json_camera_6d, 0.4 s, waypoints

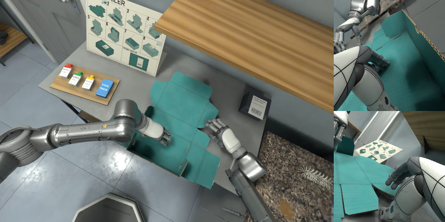R 203 93 755, -43 -22 88, -33 -87 -38, 50, tips 13 18 133, 25 84 135, 6 84 136, -11 84 132. L -62 129 728, -9 39 92, -96 -28 2, 104, tips 9 8 133, 25 -113 135, 6 -113 135, -11 -113 132. Base. Camera 738, 12 -39 -91
{"right": {"position": [0.203, 0.093, 0.755], "rotation": [-0.842, 0.448, -0.301, -0.327, -0.867, -0.376], "gripper": 0.050, "thumb": [0.013, 0.018, 0.133], "index": [0.025, 0.084, 0.135], "middle": [0.006, 0.084, 0.136], "ring": [-0.011, 0.084, 0.132]}, "left": {"position": [-0.062, 0.129, 0.728], "rotation": [-0.264, 0.877, -0.401, -0.960, -0.279, 0.022], "gripper": 0.104, "thumb": [0.009, 0.008, 0.133], "index": [0.025, -0.113, 0.135], "middle": [0.006, -0.113, 0.135], "ring": [-0.011, -0.113, 0.132]}, "base": [0.000, 0.000, 0.000]}

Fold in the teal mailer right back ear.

{"right": {"position": [0.178, 0.099, 0.739], "rotation": [-0.802, 0.515, -0.301, -0.400, -0.839, -0.369], "gripper": 0.050, "thumb": [0.013, 0.018, 0.134], "index": [0.024, 0.084, 0.136], "middle": [0.006, 0.084, 0.136], "ring": [-0.011, 0.084, 0.132]}, "left": {"position": [-0.066, 0.134, 0.740], "rotation": [-0.264, 0.871, -0.416, -0.955, -0.297, -0.016], "gripper": 0.087, "thumb": [0.009, 0.006, 0.134], "index": [0.025, -0.113, 0.135], "middle": [0.007, -0.103, 0.138], "ring": [-0.011, -0.113, 0.132]}, "base": [0.000, 0.000, 0.000]}
